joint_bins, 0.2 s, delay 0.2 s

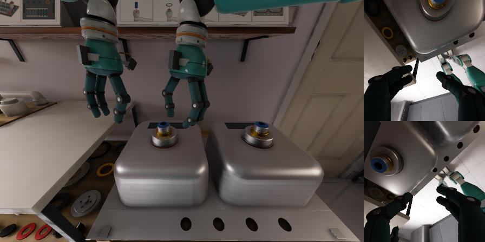R joints 90 33 -71 83 -85 85 22, 460 5 132, -15 14 -98, -71 -70 1, 49, tips 0 -34 145, 12 32 146, -12 32 146. L joints 91 53 -78 93 -83 92 -60, 459 174 140, -17 10 -98, -50 -87 -1, 47, tips 0 33 145, 12 -32 146, -12 -32 146. Torso joints 472. Base. Head 0 30. Camera 198 0 269, 87 0 -50, 0 -100 0

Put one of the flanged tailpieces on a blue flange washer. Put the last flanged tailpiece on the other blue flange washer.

128 128 128 127 128 128 128 98 128 128 128 128 128 128 128 128 128 128 128 128 128 128 128 128 98 128 128 128 128 128 128 128 128 128 128 126 141 128 128 128
